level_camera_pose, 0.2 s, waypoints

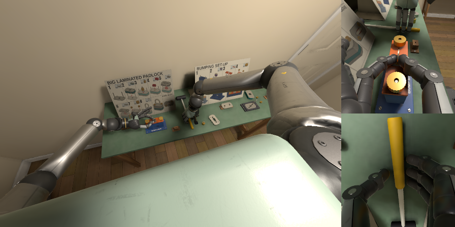R 138 730 398, -1 100 4, -97 0 -25, 27, tips 0 -23 145, 23 22 146, 0 21 146, -23 22 146. L -119 646 342, 91 31 28, 28 4 -96, 0, tips 0 8 145, 23 -82 143, 0 -7 146, -23 -91 139. Base. Head -16 58. Camera 1600, 0 85 52, 100 0 0
R535682349499600504403500475027t500500500i500500500m500500500r500500500 L470662336591531528528504404000t500500500i500500500m500500500r500500500 B500500500 E500500

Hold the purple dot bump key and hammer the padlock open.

R534683349499600504403500475027t500500501m500499500 Lt500495498m500509496r500499499 E501500
